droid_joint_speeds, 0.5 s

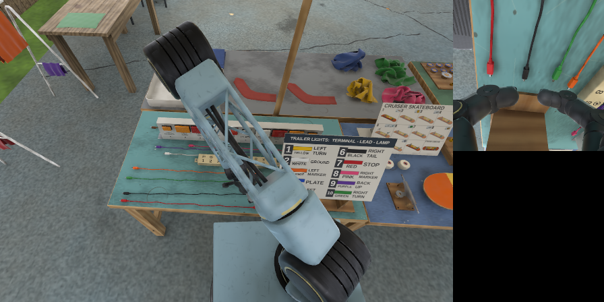R joints -41 58 -16 137 25 -10 1, 429 70 936, 9 -30 -95, 99 11 6, 23, tips 0 -25 158, 30 125 157, 0 22 160, -30 125 157. Torso joints 770. Base. Head -2 57. Camera 10 202 1909, 55 -2 -83, -3 -100 0

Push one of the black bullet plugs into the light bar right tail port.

[0.17, 0.32, 0.11, -0.17, -0.09, -0.20, 0.00, 0.85, 0.000, 0.000, 0.000, 0.000, 0.000, 0.000, 0.000, 0.000, 0.000, 0.000, 0.000, 0.000, 0.001, 0.000, 0.000, 0.000, 0.00, 0.00]
